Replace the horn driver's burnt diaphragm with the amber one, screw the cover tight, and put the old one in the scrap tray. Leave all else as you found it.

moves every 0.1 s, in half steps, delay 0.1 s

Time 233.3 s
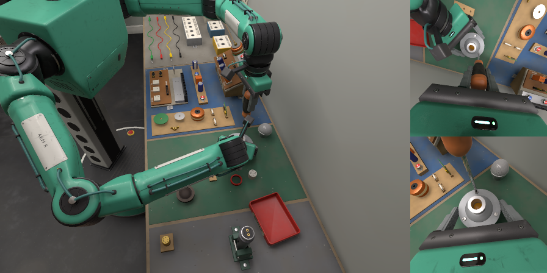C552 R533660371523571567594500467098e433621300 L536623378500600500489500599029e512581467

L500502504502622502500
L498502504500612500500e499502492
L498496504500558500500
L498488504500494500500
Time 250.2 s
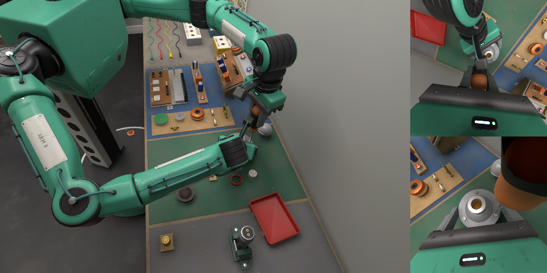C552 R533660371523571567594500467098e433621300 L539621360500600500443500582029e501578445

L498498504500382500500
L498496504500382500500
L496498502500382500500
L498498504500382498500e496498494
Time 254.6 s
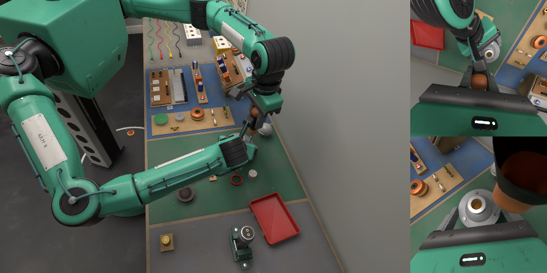C552 R533660371523571567594500467098e433621300 L539623360500600500485500599029e502579446

L498502504500612500500
L498494504500560500500
L498488504500498500500
L498488504500440500500e493490490
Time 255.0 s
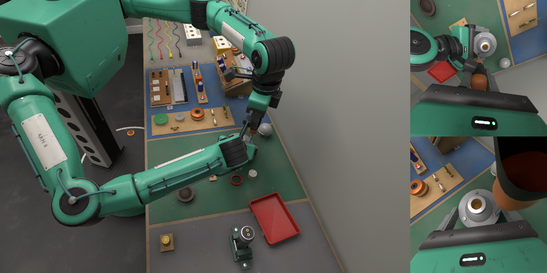C552 R533660371523571567594500467098e433621300 L539623360500600500543500590029e502580445

L496492504500402498500e495492492
L498494504500384498500e495496490
L498498504500382500500
L498498502500382500500
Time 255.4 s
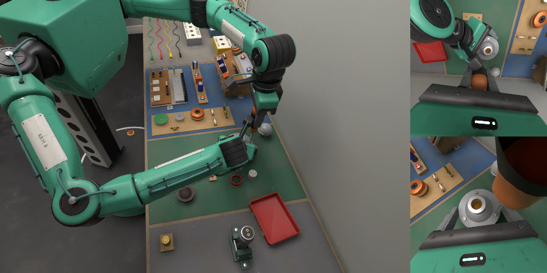C552 R533660371523571567594500467098e433621300 L539621360500600500483500599029e502578445

L496498502500382500500e493502492
L498498504500382498500
L498496506500382498500
L498498504500382500500e493498492
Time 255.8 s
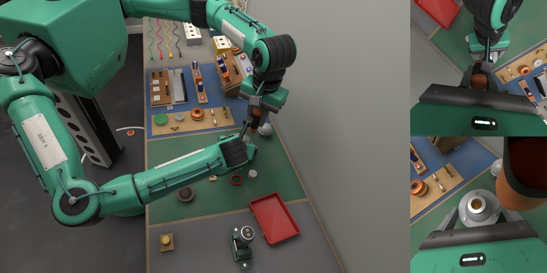C552 R533660371523571567594500467098e433621300 L539621360500600500414500551029e502578445

L498498504500384500500
L498496502500382500500
L498498504500382500500
L498498504500382498500e496502494
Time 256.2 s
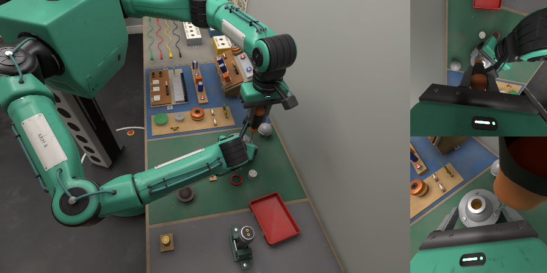C552 R533660371523571567594500467098e433621300 L539621360500600500405500468029e501578445

L498498504500382498500
L498496504498382498500e498496496
L496498504498382500500
L498496504500382500500
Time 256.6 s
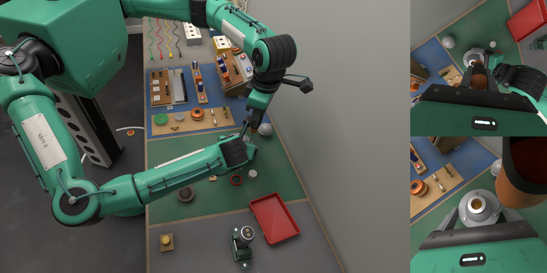C552 R533660371523571567594500467098e433621300 L539621360500600500463500407029e502577445

L498498504500382500500
L496498504500382498500e497498492
L498498504500382498500
L498496504500382498500
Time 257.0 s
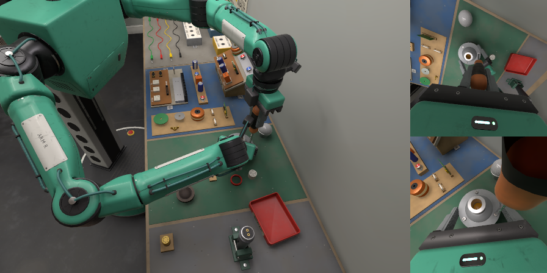C552 R533660371523571567594500467098e433621300 L539621360500600500547500412029e502577445

L496498504500390498500e496500494
L498498504500430498500
L498496504498474500500
L498496502498496500500
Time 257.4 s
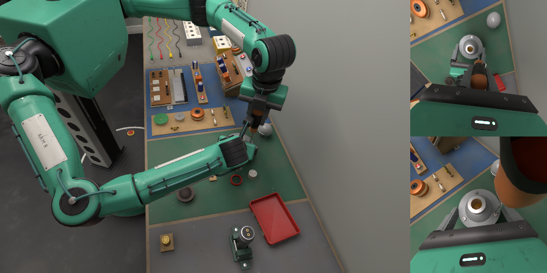C552 R533660371523571567594500467098e433621300 L539621360501600501594500465029e501577445

L498498504
L496498504500500500500
hold
hold
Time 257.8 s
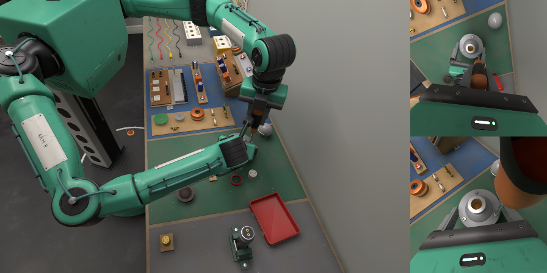C552 R533660371523571567594500467098e433621300 L539621360500600500595500467029e502577446

L498502502
L498506502
L496508504
L498506504500508500500
L498502504500548500500
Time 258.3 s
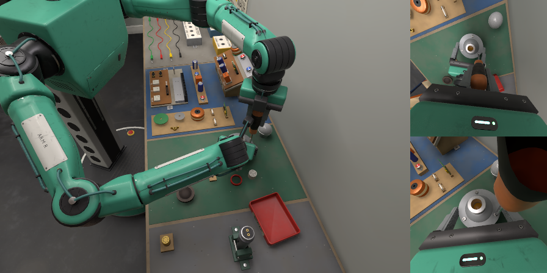C552 R533660371523571567594500467098e433621300 L539623360500600500594500467029e502577446

L498502504500594502500
L498502504500616502500e495504490
L498502504500622502500
L498502504500622500500
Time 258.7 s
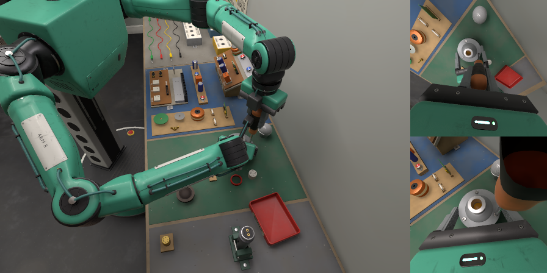C552 R533660371523571567594500467098e433621300 L539623360500600500554500416029e502578446

L498502504500622500500e497506492
L498502504500622502500
L498502504500622502500
L498502504500622502500e495502490
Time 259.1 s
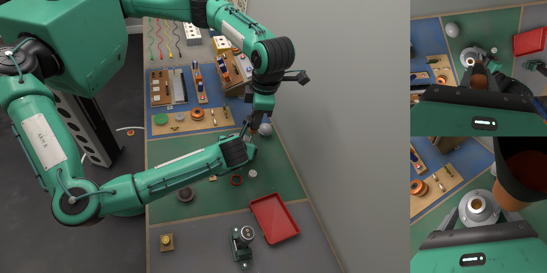C552 R533660371523571567594500467098e433621300 L539623360500600500479500402029e502578446

L498502504500622502500
L498502504500622500500
L496502502500620500500
L498502502500620502500e491502493
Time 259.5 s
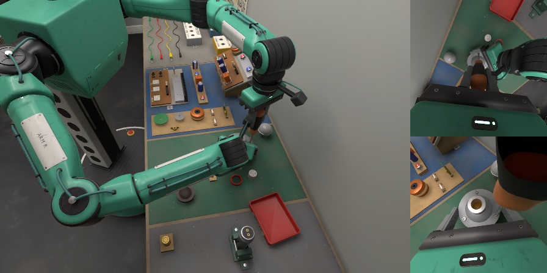C552 R533660371523571567594500467098e433621300 L539623360500600500411500455029e502579446

L498502504500622502500
L496502504500622500500
L496502504500622500500
L498502504500622502500e495502488
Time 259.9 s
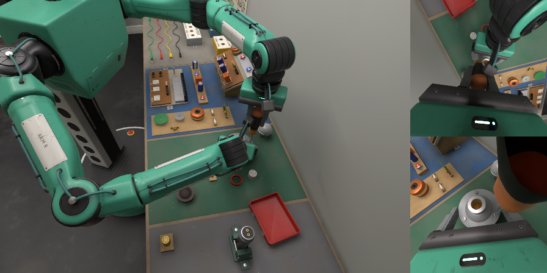C552 R533660371523571566594500467098e433621300 L539623360500600500414500551029e502579446

L498504504500622502500
L498504504500622500500
L498504504500622500500
L498504504500620502500e495502490
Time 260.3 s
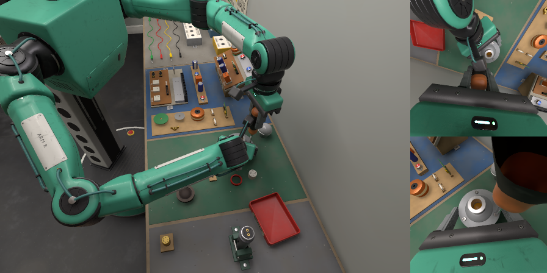C552 R533660371523571566594500467098e433621300 L539623360500600500475500597029e502579446

L498502504500610500500
L498496504500558500500
L498488504500496500500
L498488504500438500500
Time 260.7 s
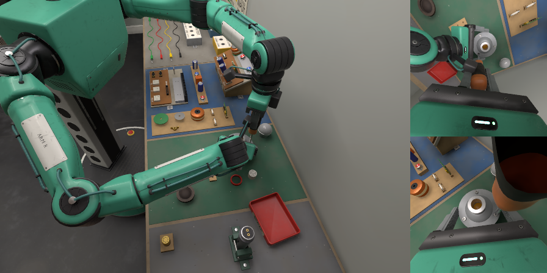C552 R533660371523571567594500467098e433621300 L539623360500600500542500591029e502579446

L496492504500402500500e495496488
L498496504500386500500e493494492
L498496504500384498500
L498498504500382498500
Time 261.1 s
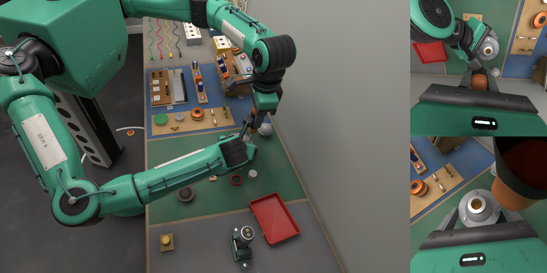C552 R533660371523571567594500467098e433621300 L539621360500600500483500599029e502578446

L498498504500382500500
L498498502500382500500e493502486
L498498502500382500500
L496496504500382498500
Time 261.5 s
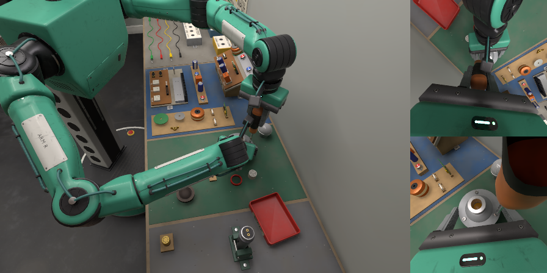C552 R533660371523571567594500467098e433621300 L539622360500600500414500551029e502578445

L498498506500382500500e496498494
L498498504500382500500
L498496504500382500500
L496498504500382498500
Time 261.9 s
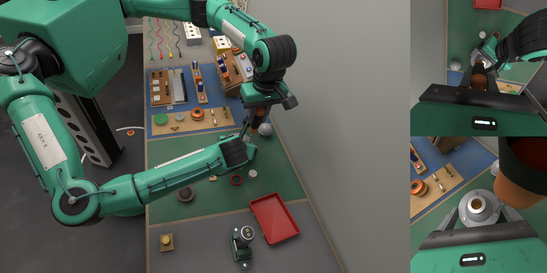C552 R533660371523571567594500467098e433621300 L539621360500600500405500468029e502577445

L498498504500382498500e495498492
L498498504500382498500
L498496504498382500500
L498498504498382500500e497500492
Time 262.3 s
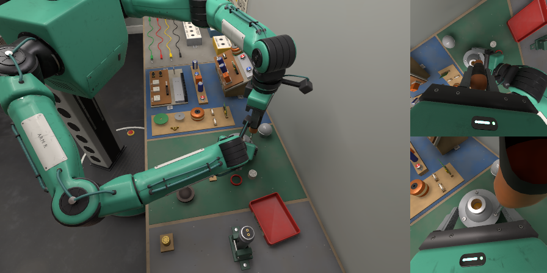C552 R533660371523571567594500467098e433621300 L539621360500600500463501407029e502577445

L498498504500382500500
L498496502500382498500
L498498504500382498500
L498498504500382498500e495500492
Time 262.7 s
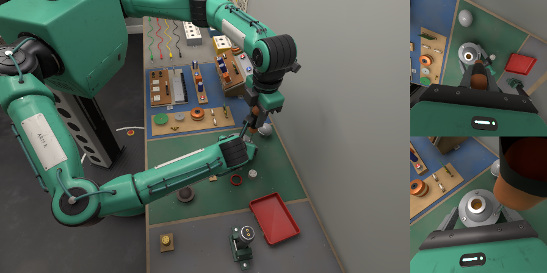C552 R533660371523571567594500467098e433621300 L539621360500600500547500412029e502577445

L496498504500390498500
L496496504500430498500
L498498504498474500500
hold
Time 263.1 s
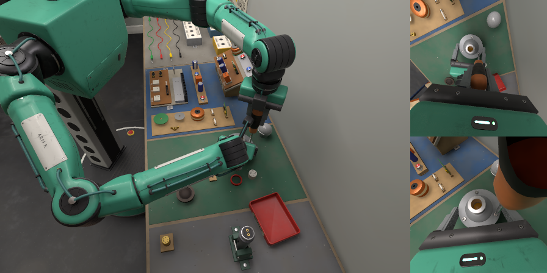C552 R533660371523571566594500466098e433621300 L539621360500600500594500467029e502577446

L498498504500500500500
hold
L498500504
L498504504
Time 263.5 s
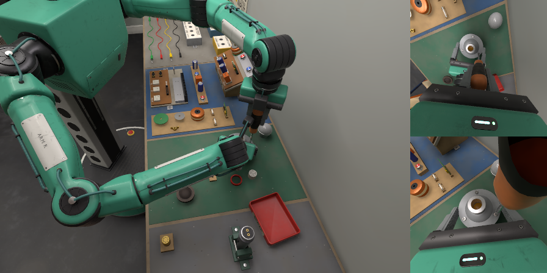C552 R533660371523571566594500466098e433621300 L539622360500600500594500467029e502577446

L498508504
L498506504500508500500
L498504504500548500500e495498492
L498502504500594500500
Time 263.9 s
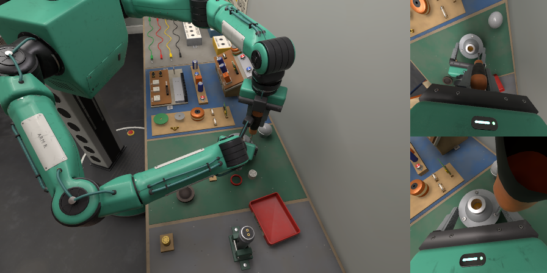C552 R533660371523571566594500467098e433621300 L539623360500600500592500461029e502577446

L498502504500616502500
L500502504502622502500
L498502504500622500500e497504492
L498502504500622500500
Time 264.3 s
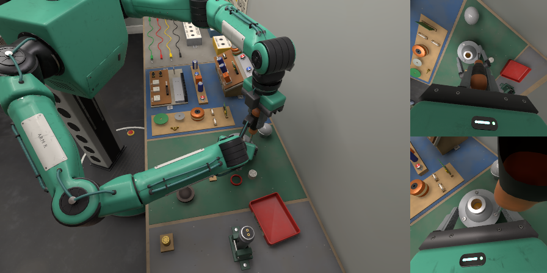C552 R533660371523571567594500467098e433621300 L539623360500600500533500406029e502578446

L498502504500622500500
L498502502502622500500
L498502504500622502500e495502490
L498502504500622502500
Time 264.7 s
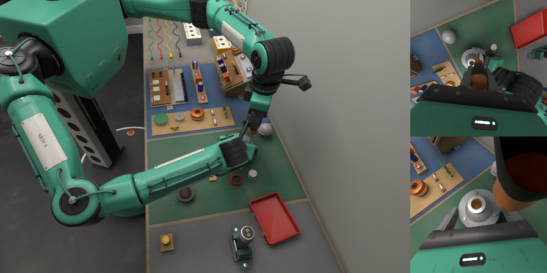C552 R533660371523571567594500467098e433621300 L539623360500600500458500409029e502579446

L498502504500622500500
L498502502500624500500
L498502504500624502500e495504488
L498502504500622500500
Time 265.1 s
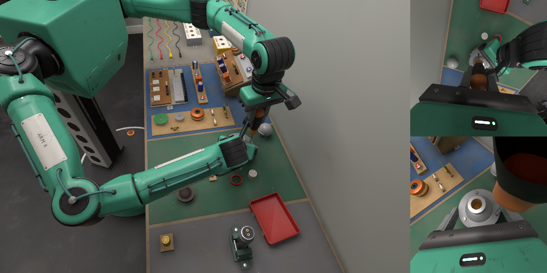C552 R533660371523571567594500467098e433621300 L539623360500600500401500487029e502579445

L496502504500622500500
L498502504500622500500e495500492
L498502504500622500500
L498502504500622500500
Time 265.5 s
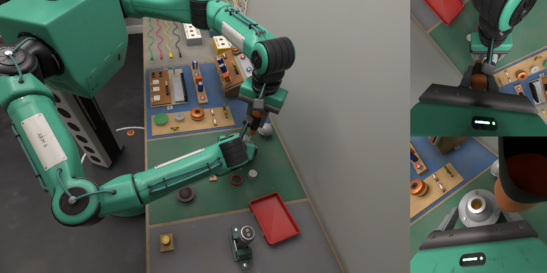C552 R533660371523571567594500467098e433621300 L539623360500600500420500560029e502579446

L498502504502622500500
L498502504502622500500e495504488
L498502504500622500500
L498502506500612502500
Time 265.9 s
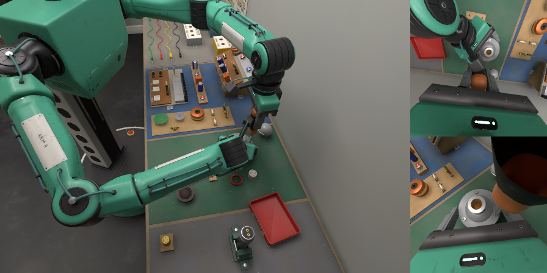C552 R533660371523571566594500467098e433621300 L539623360500600500507500600029e502579446

L498496504
L498488504500498500500e493490490
L498488504500438498500e495488488
L498490504500402498500e494494494
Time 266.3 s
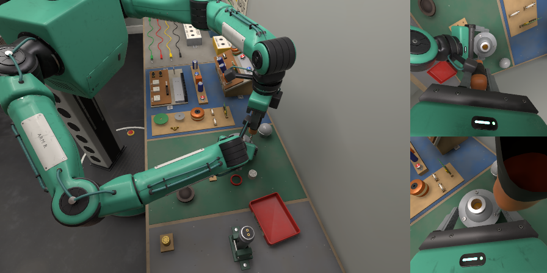C552 R533660371523571566594500467098e433621300 L539622360500600500533500594029e502578446

L496496504500386500500e495504488
L496498504500382500500
L498498504500382500500e495502488
L498498504500382498500
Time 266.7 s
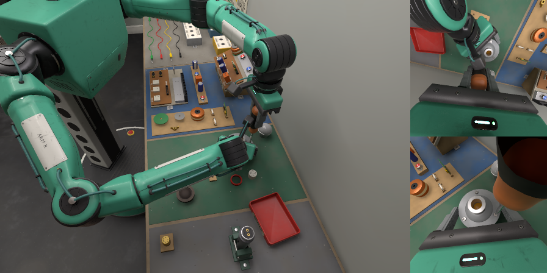C552 R533660371523571566594500467098e433621300 L539622360500600500453500588029e502578445

L498496504500382498500
L498498504500382500500e493498492
L498498504500382500500
L498496502500382498500
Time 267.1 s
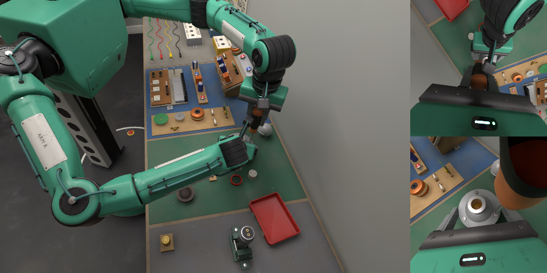C552 R533660371523571566594500467098e433621300 L539622360500600500405500531029e502578445

L498498502500382498500
L498498504500382500500e493498492
L498498506500382500500
L498496504498382498500
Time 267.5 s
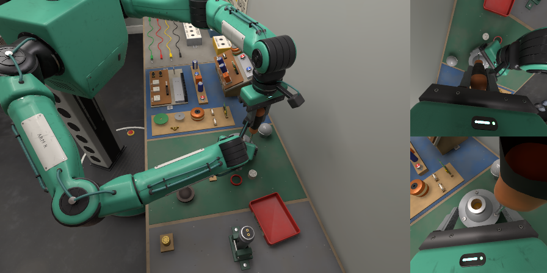C552 R533660371523571566594500467098e433621300 L539622360500600501415500448029e501578445

L498498504498382498500
L498498504500382500500e493498492
L498498504500382500500
L496496504500382498500
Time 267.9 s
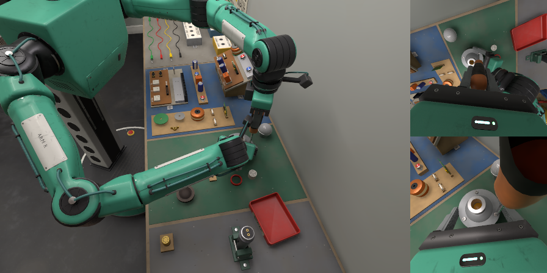C552 R533660371523571566594500467098e433621300 L539622360500600500495500400029e501577445

L496498504500384498500
L498498504500384498500e494498494
L498498504498382500500
L498496504498390498500
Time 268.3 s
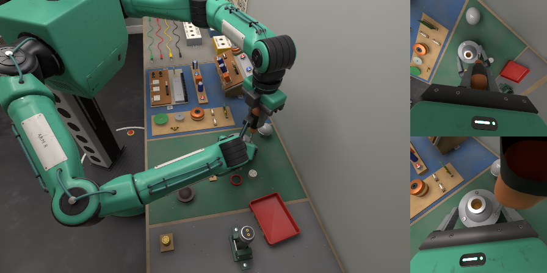C552 R533660371523571566594500467098e433621300 L539622360500600501565500424029e501577445

L498496504500430500500
L498498502500472500500
L498498502
hold
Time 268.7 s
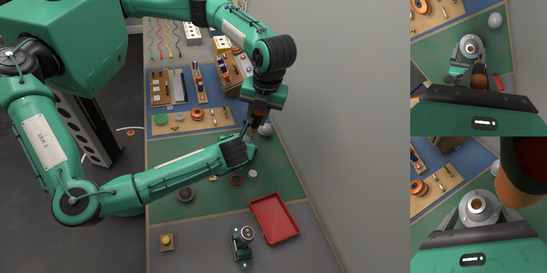C552 R533660371523571566594500467098e433621300 L539622360500600500595500467029e501577445

hold
L496500504
L496504504
L498508504
L498506504500508500500
